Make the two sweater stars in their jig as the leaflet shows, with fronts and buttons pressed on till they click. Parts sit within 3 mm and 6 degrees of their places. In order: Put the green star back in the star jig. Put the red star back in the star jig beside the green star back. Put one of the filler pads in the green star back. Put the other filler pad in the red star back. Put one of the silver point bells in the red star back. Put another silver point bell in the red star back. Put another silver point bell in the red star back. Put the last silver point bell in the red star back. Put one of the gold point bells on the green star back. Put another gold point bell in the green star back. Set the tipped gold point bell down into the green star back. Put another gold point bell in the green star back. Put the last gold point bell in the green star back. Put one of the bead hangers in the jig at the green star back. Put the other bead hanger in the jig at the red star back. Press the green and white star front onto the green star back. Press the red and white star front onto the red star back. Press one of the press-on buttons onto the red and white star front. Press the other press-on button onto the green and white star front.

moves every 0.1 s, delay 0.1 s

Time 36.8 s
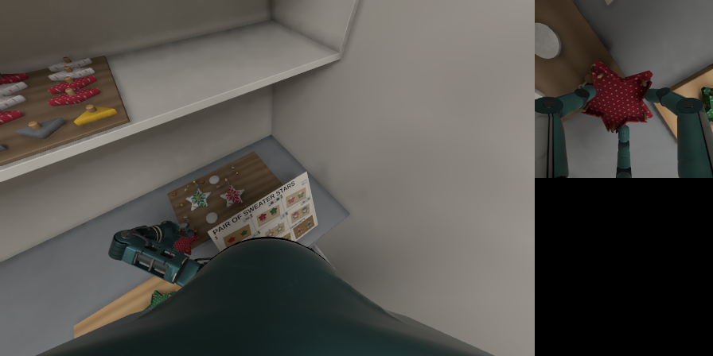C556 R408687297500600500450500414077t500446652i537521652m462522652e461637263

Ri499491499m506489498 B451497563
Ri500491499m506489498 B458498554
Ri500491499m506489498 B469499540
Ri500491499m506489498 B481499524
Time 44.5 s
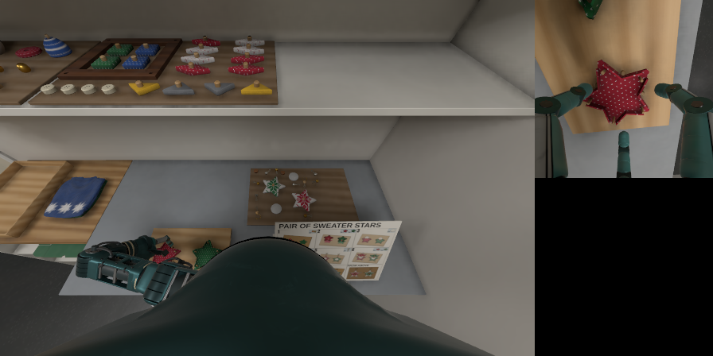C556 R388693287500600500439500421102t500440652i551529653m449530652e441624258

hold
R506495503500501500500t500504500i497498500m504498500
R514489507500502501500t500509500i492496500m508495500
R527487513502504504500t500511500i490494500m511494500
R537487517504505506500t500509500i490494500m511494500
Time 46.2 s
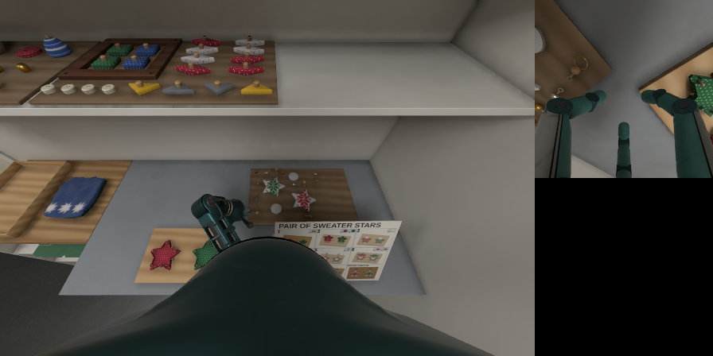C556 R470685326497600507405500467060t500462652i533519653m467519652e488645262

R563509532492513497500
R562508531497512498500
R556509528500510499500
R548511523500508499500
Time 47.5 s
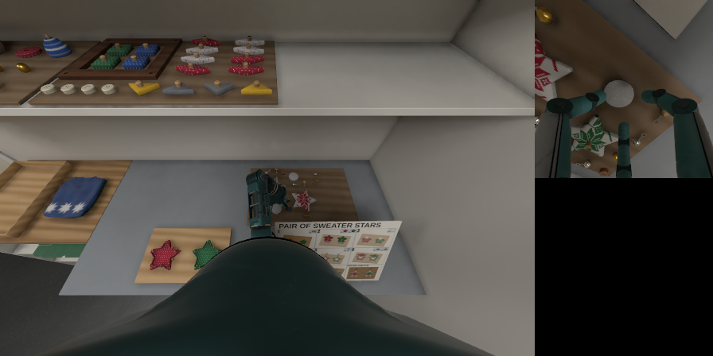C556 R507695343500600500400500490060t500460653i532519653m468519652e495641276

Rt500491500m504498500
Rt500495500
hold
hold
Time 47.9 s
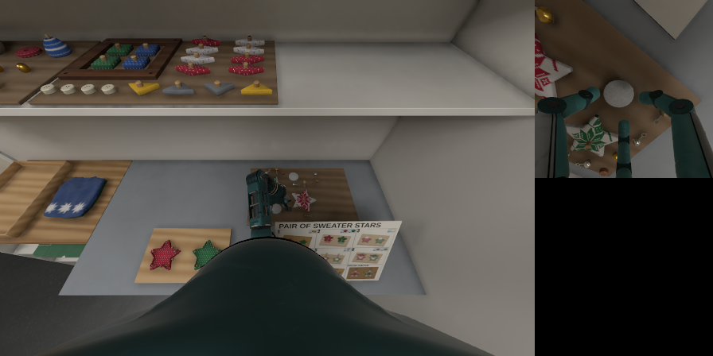C556 R507695343500600500400500490061t500450653i529517653m471517652e495641276

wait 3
R501507499
R502514498
R502515498
R501511499
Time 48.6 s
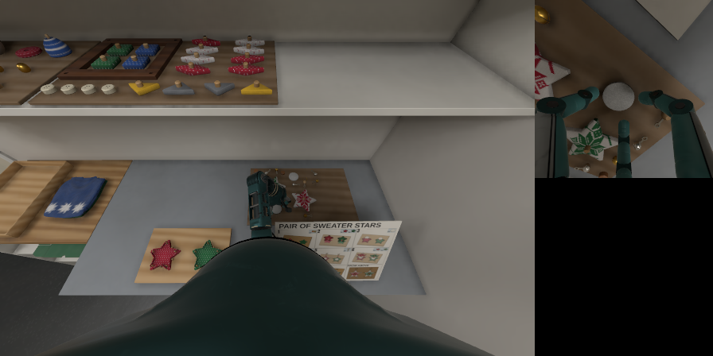C556 R507699343500600500400500490061t500450653i529517653m471517652e495642275

R500508500
R500505500
hold
R500501500
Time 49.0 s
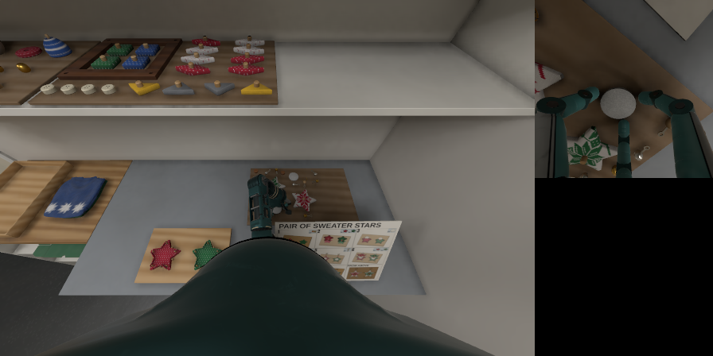C556 R507702343500600500400500490061t500450653i529517653m471517652e496642276

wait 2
Rt500505500i495497500m504498500
hold
Rt500505500m504498500
Rt500505500i495497500m504498500
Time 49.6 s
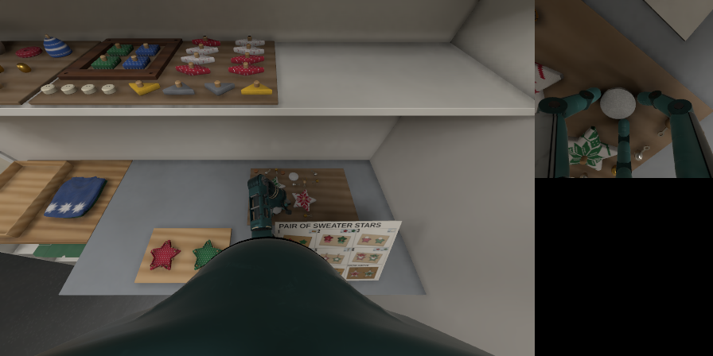C556 R507702343500600500400500490052t500455653i525515653m475515652e496642276

Rt500505500m504498500
Rt500501500i495497500m501499500
Rt500503499i496498498m504498498
Rt500505499i494496497m506496497
hold
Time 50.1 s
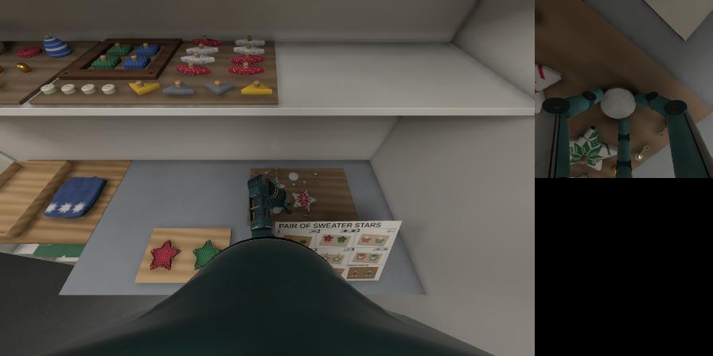C556 R507702343500600500400500490048t500457652i523513652m477514652e496642276

Ri495497498m505497498
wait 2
Rt500503499i496498499m504498499
Ri497498499m503498499
Ri498499499m502498499
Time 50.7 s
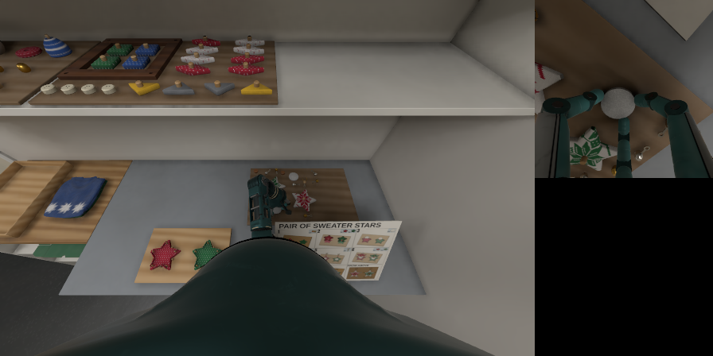C556 R507702343500600500400500490047t500458652i523513652m477513652e495642275

Rt500501500i499499500m501499500
R500499500
R500497500
R500494500
R500491500
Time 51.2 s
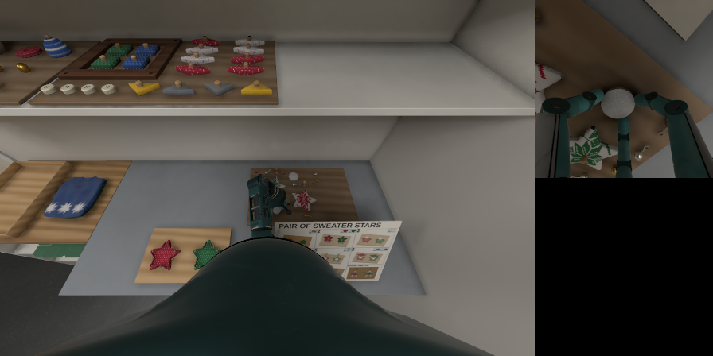C556 R507701343500600500400500490047t500458652i523513652m477514652e496642275

R500490500
R500491500
R500493501
R500496500
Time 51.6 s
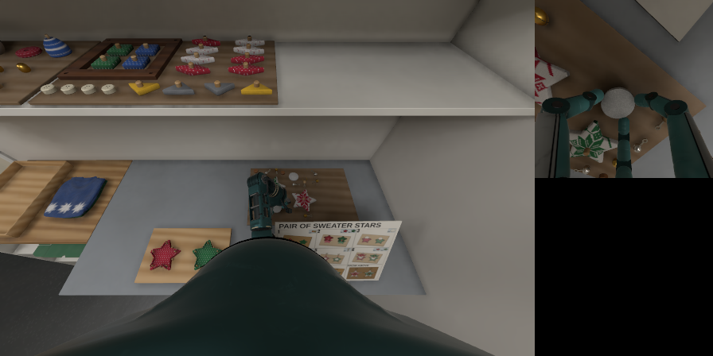C556 R507697343500600500400500490047t500458652i523513652m477514652e495642275

R500498500
hold
hold
R500498500
R499496499500499500500
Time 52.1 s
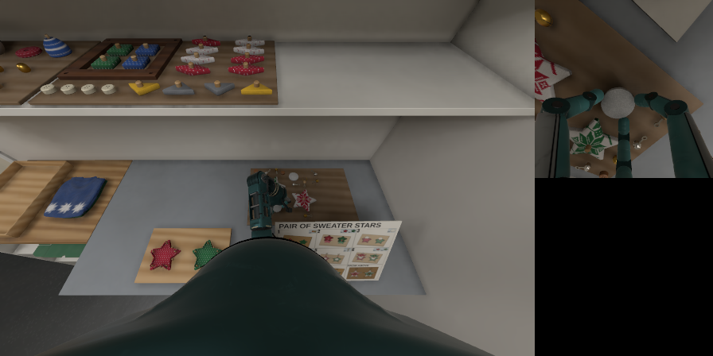C556 R507696343500600500400500490047t500458652i523513652m477514652e495642275

R496492497500497500500
R492489494500494500500
R484486487500491500500
R475486479500487500500
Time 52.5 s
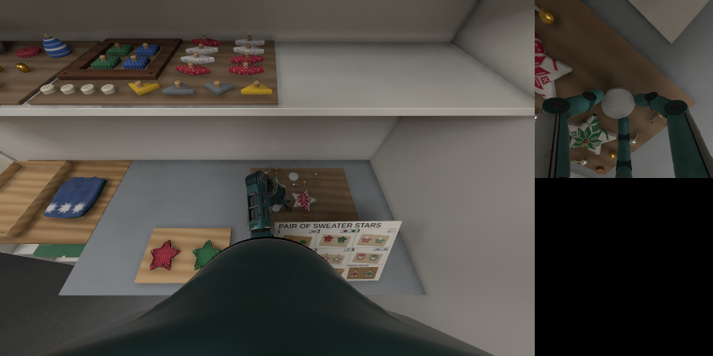C556 R503691340500600500402500482047t500458652i523513652m477514652e495643271

R466488473500482500500
R461491469499478500500
R458494466499476500500
R456497465499474500500
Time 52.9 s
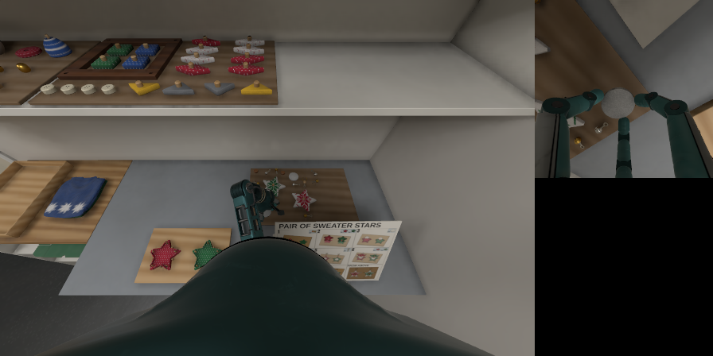C556 R488687327501600500412501453047t500458652i523513652m477513652e493646259

R456498465500472501500
R456499465500471501500
R456500465499471501500
R456501465499472501500
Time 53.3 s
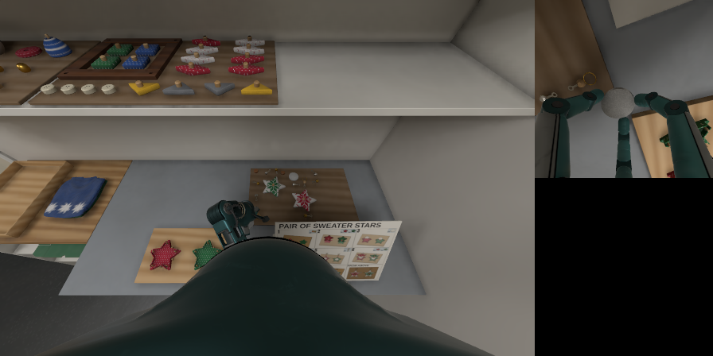C556 R471686314501600501435501424047t500458652i523513652m477513652e496647248

R455502466499472501500
R455503465499473501500
R456503466499475501500
R458504467499477501500
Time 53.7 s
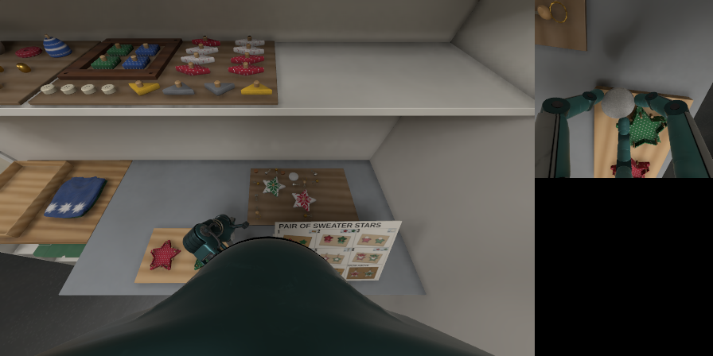C556 R450687297501600501474501403047t500458652i523513652m477513652e497647245

R463506471499481501500
R469508476499485501500
R477509483499490501500m502498500
R486509490499494501500m502498499
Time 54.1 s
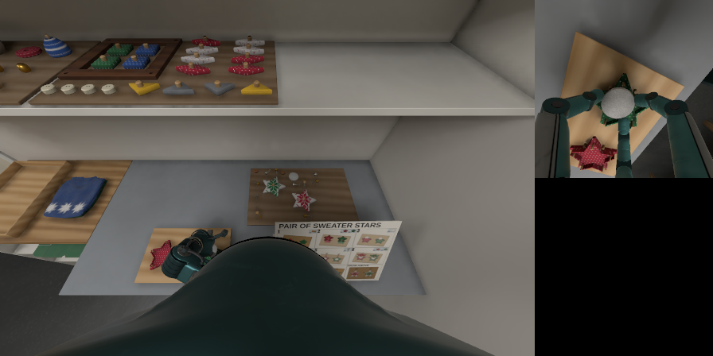C556 R437690288501600500496500400047t500458652i523513652m477513652e495647246

R493506495499497501500m501498499
R497503498500498501500m501498499
hold
hold
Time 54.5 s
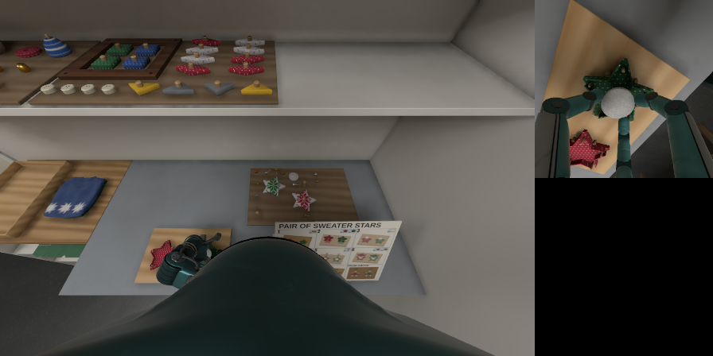C556 R434692286500600500501500400047t500458652i523513652m477513652e495647245

hold
R500504500i499499500m501499500
R499507500m500499500
R499508500i500499500m500499500
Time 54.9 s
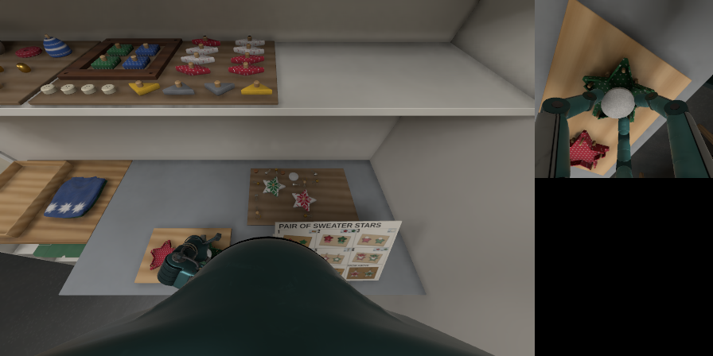C556 R434694286500600500501500400047t500458652i523513653m477513652e495647245

R499507500m501499500
R500507500m500499500
R500506500m501499500
R500504500m501499499
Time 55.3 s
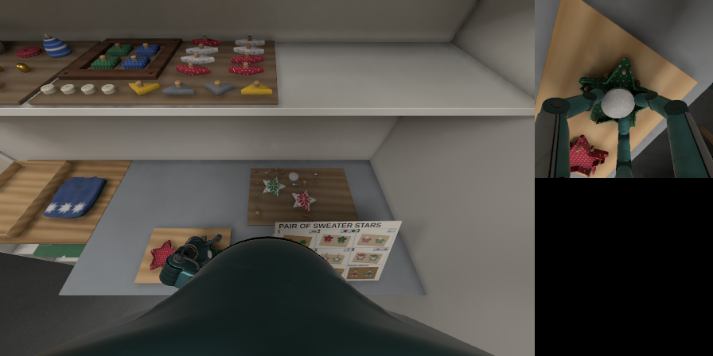C556 R434696286500600500501500400047t500458652i523513653m477513653e496647245

R500502500m501499499
hold
Rm500499500
Rm500499500
Rm500499500
Rt500497501
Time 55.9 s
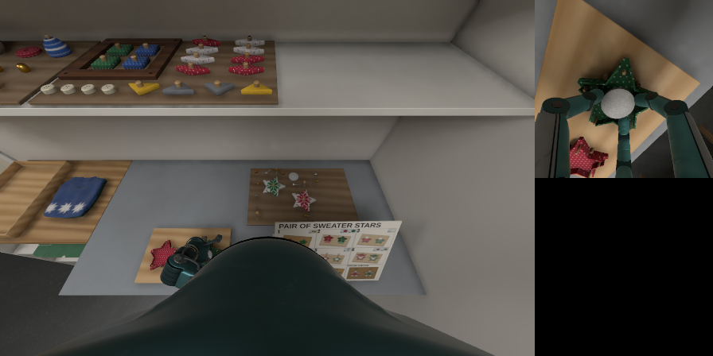C556 R434697286500600500501500400047t500458652i523513653m477513652e496647245

Rt500497500
hold
Rt500498500
Rt500498500
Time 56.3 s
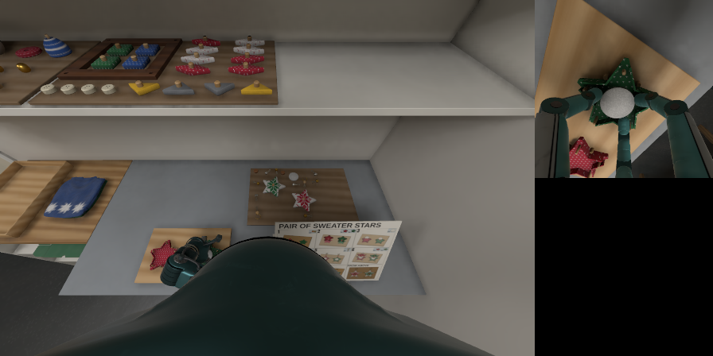C556 R434697286500600500501500400049t500455652i523513653m477513652e496647245

Rt500498500
hold
Rt500498500
Rt500498500
Rt500498500
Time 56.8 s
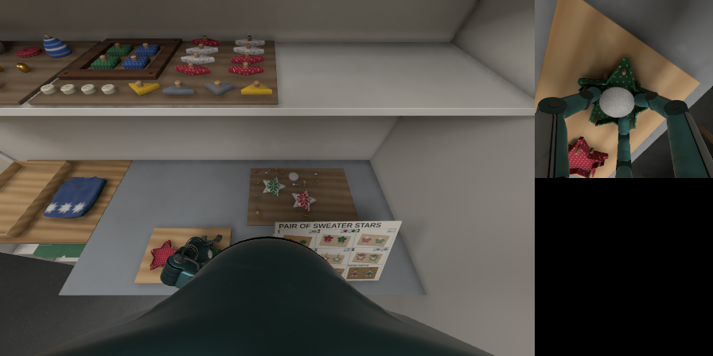C556 R434697286500600500501500400051t500451652i523513652m477513652e496647245

Rt500498500
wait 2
R500496500t500498500
R502489501
R510477508t500499500
R521469516
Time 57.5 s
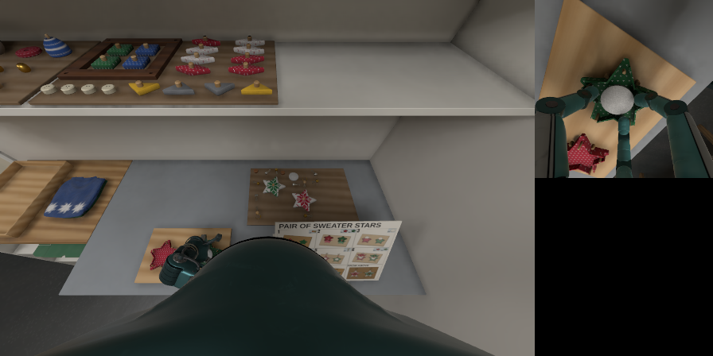C556 R436692287500600500501500400052t500449652i523513652m477513652e496647245

R536476528t500501500
R547488537500501500500
R547497536
R540501531500501499500
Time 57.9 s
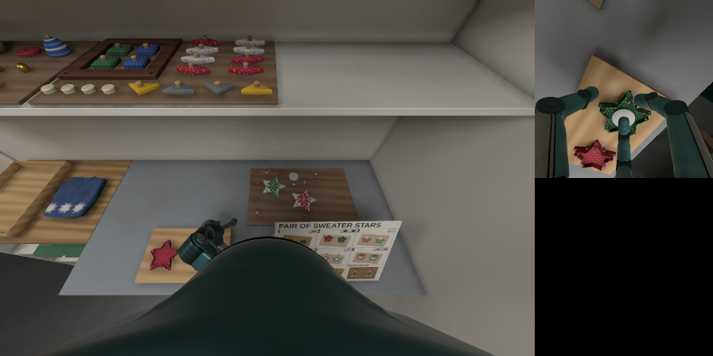C556 R453685300499600499500499400052t500450652i523513652m477513652e501647242

R529503523
R519505515
R510505507
R504503503
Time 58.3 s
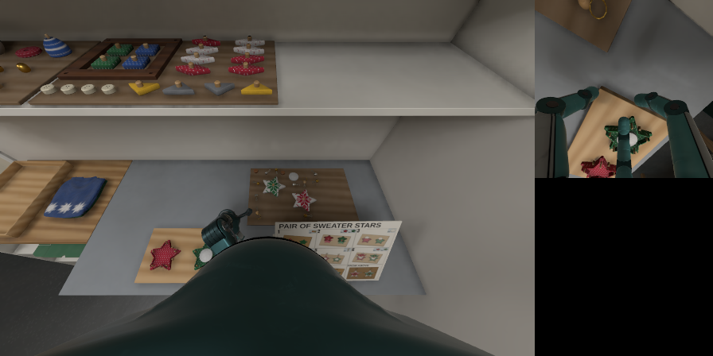C556 R463687307500600499499499400052t500450652i523513652m477513652e501647240

hold
hold
hold
B504500500
B516500500
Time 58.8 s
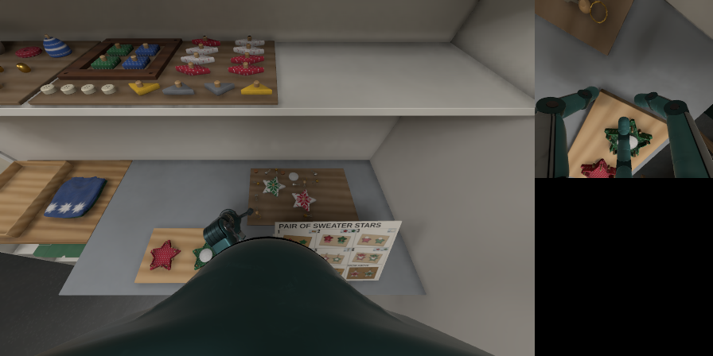C556 R463687308500600500499500400052t500450652i523513652m477513652e501647241

B532500502
B545501507
B549501508
B545501506
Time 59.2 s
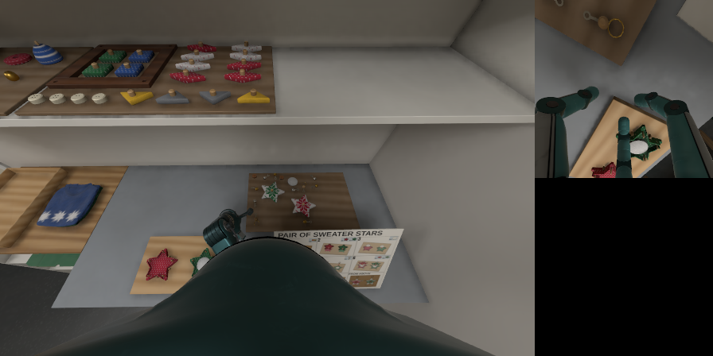C555 R463687308500600500499500400052t500450652i523513652m477513652e501647244

B534501505
B518501504
hold
hold
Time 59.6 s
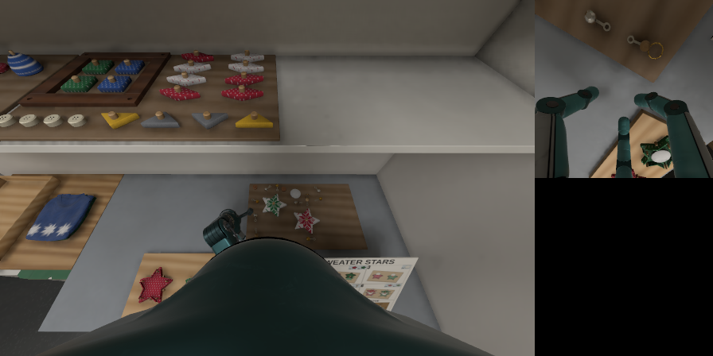C556 R463687307500600499499499400052t500450652i523513652m477513652e501647239

hold
hold
hold
hold
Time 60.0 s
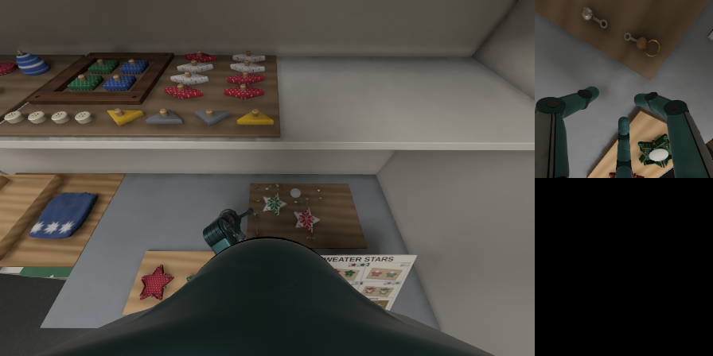C556 R463687308500600500499500400052t500450652i523513652m477513652e501647240

hold
hold
hold
R503502511500504500500 B500500500
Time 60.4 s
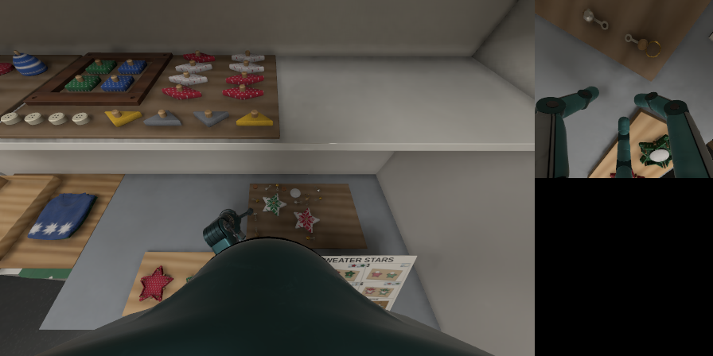C556 R463687308500600500499500400052t500450652i523513652m477513652e501647241

R506505523500510499500
R510505540500520499500
R514503555500529500500
R517501563500535500500
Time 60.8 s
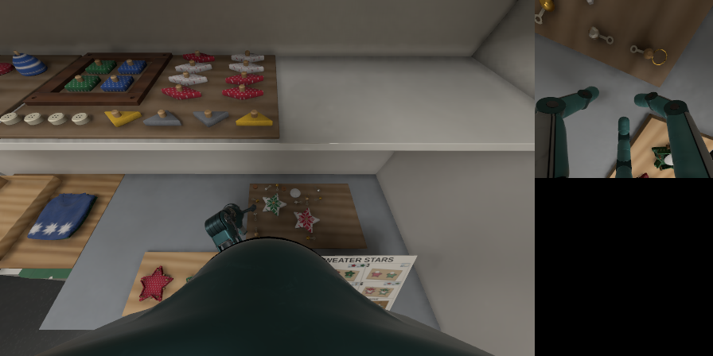C556 R466689320501600499478499402052t500450652i523513652m477513652e494647252

R519500564501537499500
R525500561501537499500
R532499557501536500500
R543499550501535500500
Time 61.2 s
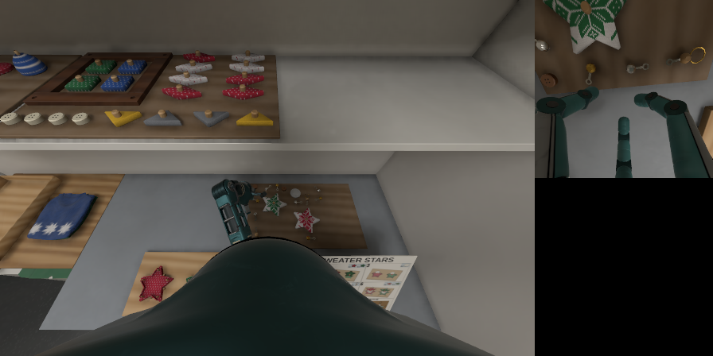C556 R478689349500600499426499432052t500450652i523513652m477513652e487640276

R552499541501532499500
R561499529501529499500
R566499519501525499500
R568501511501519499500
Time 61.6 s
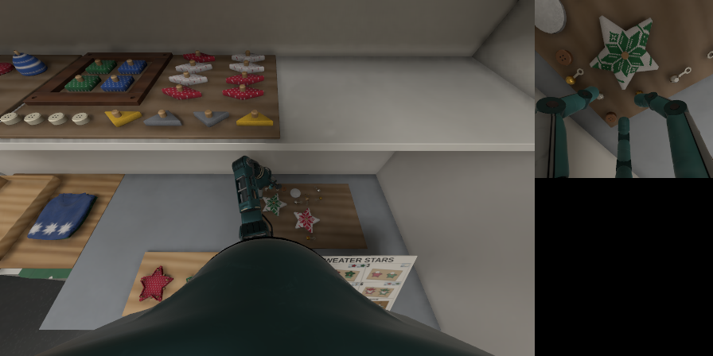C556 R503689363500600499405500470052t500450652i523513652m477513652e493633292

R565502506500514499500
R557505503500509499500
R547507503501506499500
R532510502
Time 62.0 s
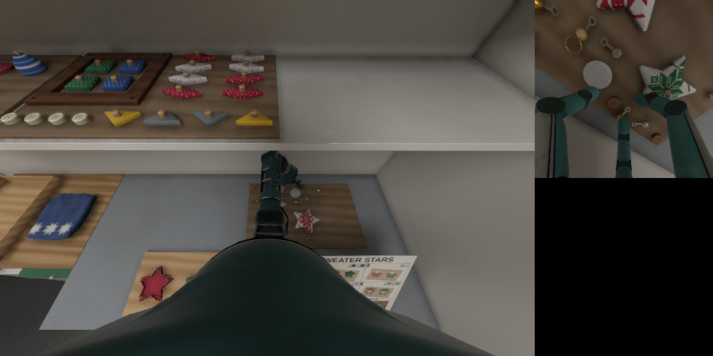C556 R525690365500600499401500484052t500450652i523513652m477513652e503629297

R518511501500501500500
R508509500
R503504501
hold
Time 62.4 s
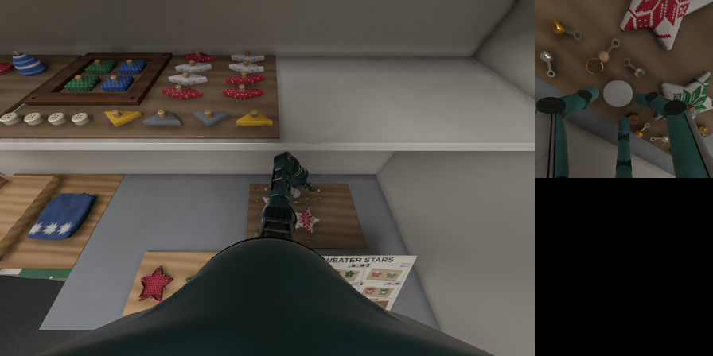C556 R533694365500600499401500486052t500450652i523513652m477513652e506628298

R500500500
hold
hold
hold
Ri501500500m499501500
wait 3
Rm499501500
Ri501500500
hold
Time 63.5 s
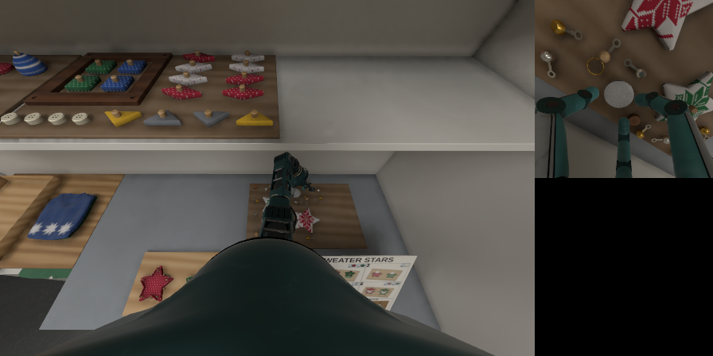C556 R533695365500600499401500486055t500450652i524514653m474515652e506628298

Rm499501500
hold
Rm499501500
Ri501500500m499501500
hold
Rm499501500
hold
Rm499501500
Ri501500500
Rm499501500
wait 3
Ri501500500
hold
hold
R500507500i502501500
R500514499
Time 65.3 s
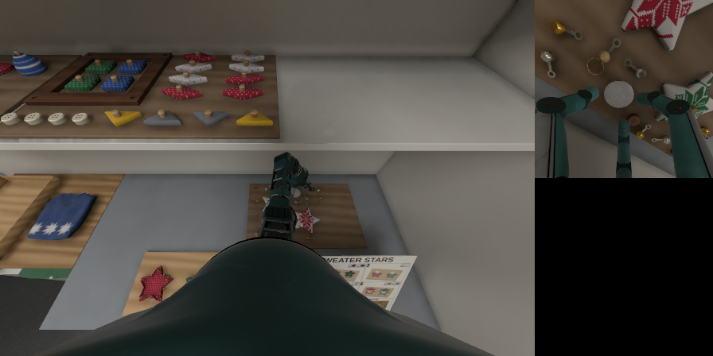C556 R533696365500600499401500486058t500450652i526515653m472516652e506628298

R501516499501500500500
R501513499i502501500
R500509499
R500505500
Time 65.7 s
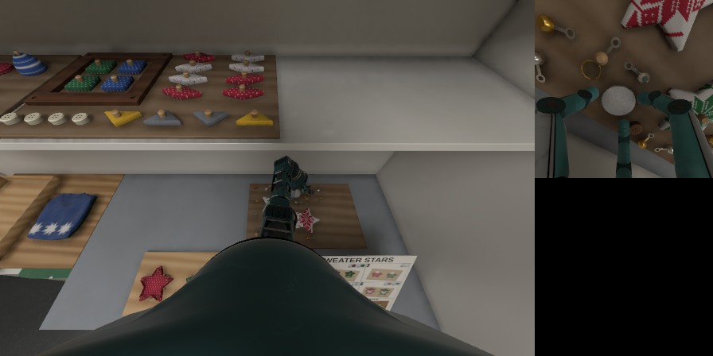C556 R533701365500600500401500486060t500450652i528516653m472516652e506627299

hold
hold
R500501500t500503500i497498500m502499500
Rt500505500i495497500m504498500
Rt500505500
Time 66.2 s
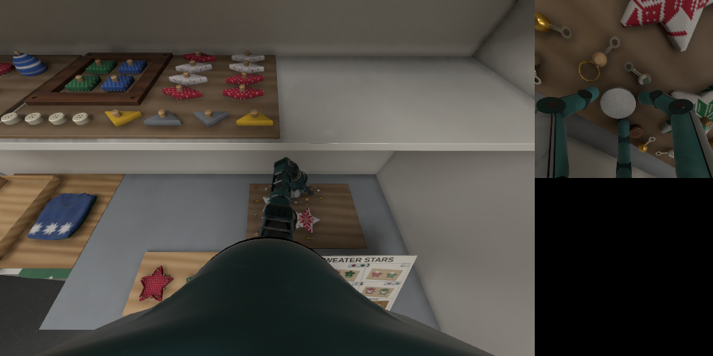C556 R533702365500600500401500486058t500452653i528516653m473516652e506627299

Rt500505500i495497500m504498500
Rt500505500i495497500m504498500
Rt500505500m504498500
Rt500502499i498499499m502499499
Rt500503499i495497498m504497498
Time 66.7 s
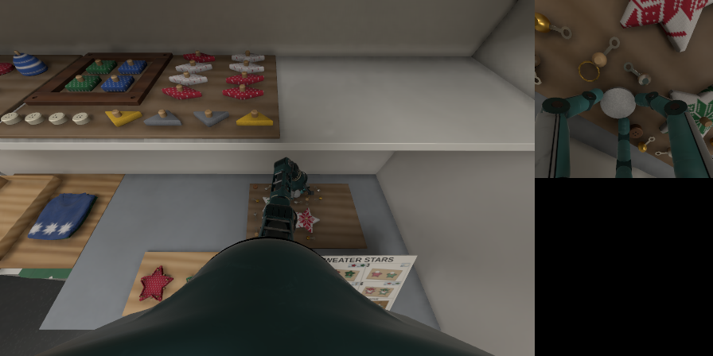C556 R533702365500600500401500486048t500457652i523513652m477513652e506627299

Ri496498498
Rm503498499
Rt500502500i497499499m502499499
R500499500
R500497501
R500494501
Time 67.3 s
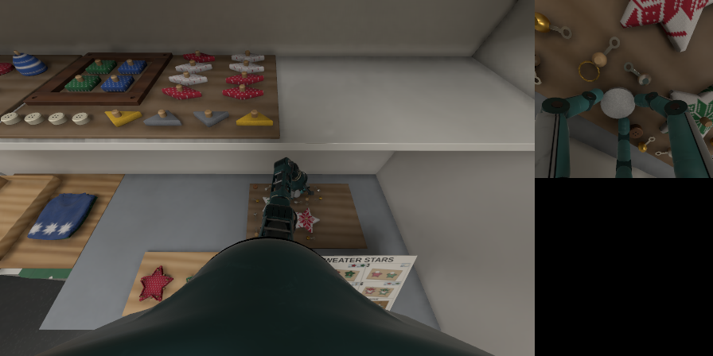C556 R533701365500600500401500486048t500457652i523513652m477513652e506627299

R500492500i498499500
R500491499
R500491500
R500493500i498499499
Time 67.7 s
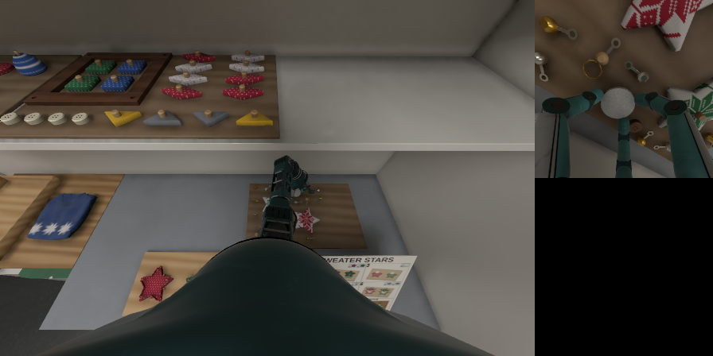C556 R533698365500600500401500486048t500457652i523513653m477513652e506628298

R500495500m501499500
hold
hold
hold
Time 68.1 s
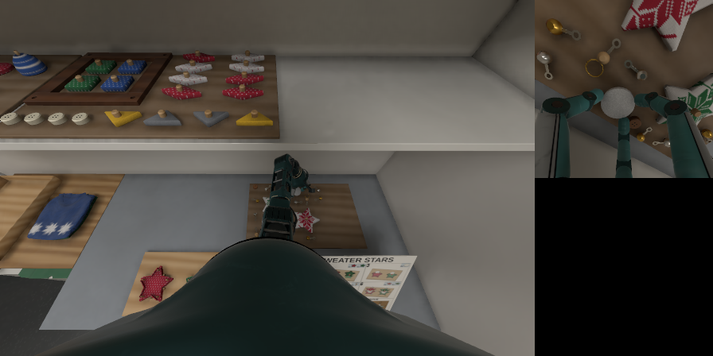C556 R533696365500600500401500486047t500457652i523513652m477514652e506628298

R500499500
R499498501
R493496502499499500500
R486493503499498500500
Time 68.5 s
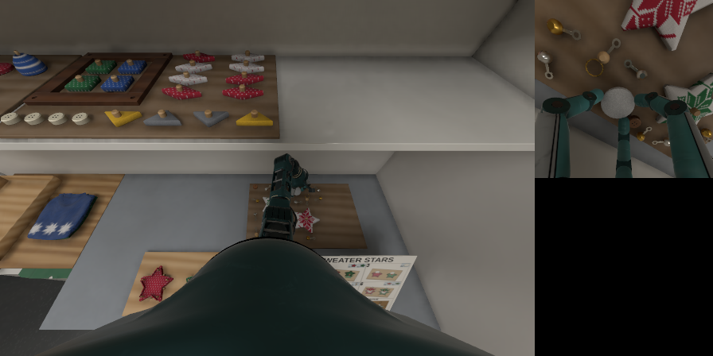C556 R532695365500600500401500486047t500457652i523513652m477514652e505628298

R477489504499497500500
R468487505498496500500
R458487505498494500500
R451490504499492499500
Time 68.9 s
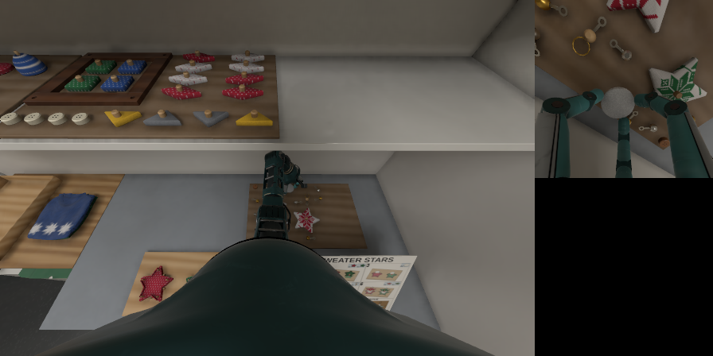C556 R519690367500600498402500480047t500457652i523513652m477513652e499628299

R447496501499491499500
R445500499500489499500
R445504496500488499500
R445507493501487499500
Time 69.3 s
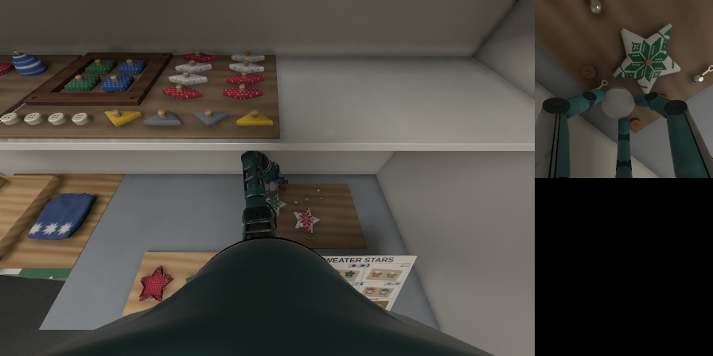C556 R496690367503600498407502464047t500457652i523513652m477513652e489629297

R446508490501487500500i499500500
R447509487500488501500
R448508484500488501500
R449507481500488501500m502499499
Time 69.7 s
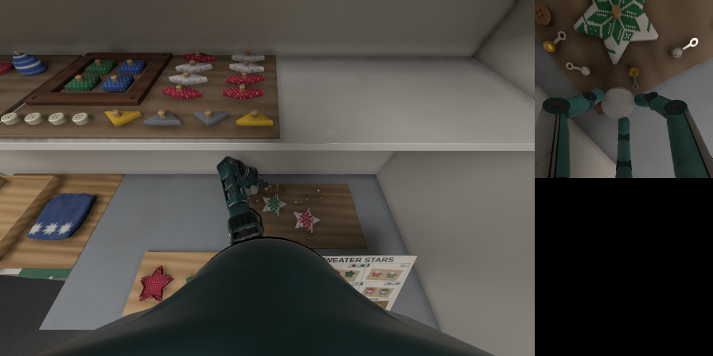C556 R470694361504600499416503446047t500458652i523513652m477513652e480631292

R450505477499489501500
R451504475498489501500
R452502473499489501500
R453501470499490501500
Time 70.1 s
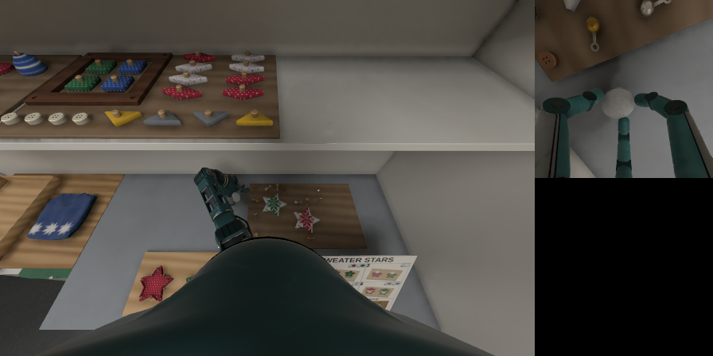C556 R449695350503600499426501433047t500458652i523513652m477513652e472632285

R455501467499489501500
R456501466499489500500m501499500
R457501464500488500500
R459501463500488500500
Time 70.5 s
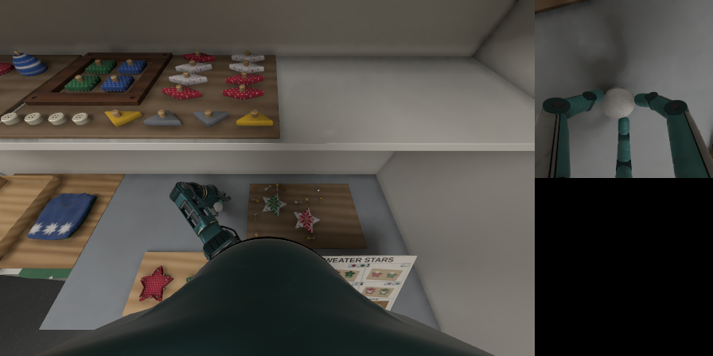C556 R432695337504600499437501422047t500458652i523513652m477513652e465634277

R461501461499488500500i498499499
R462499460499488500500
R464497458499488500500
R466496457499489500500i499500500
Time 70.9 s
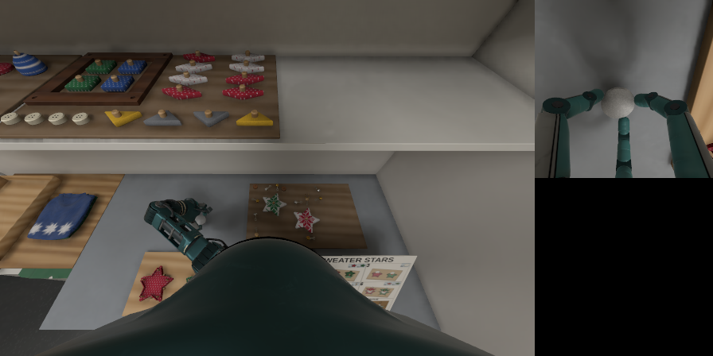C556 R415695320505600499452501412047t500458652i523513652m477513652e460634269

R468494455499489500500i499500500
R470492455499490501500i499500500
R473491453499490501500i498500499
R476492451499489501500
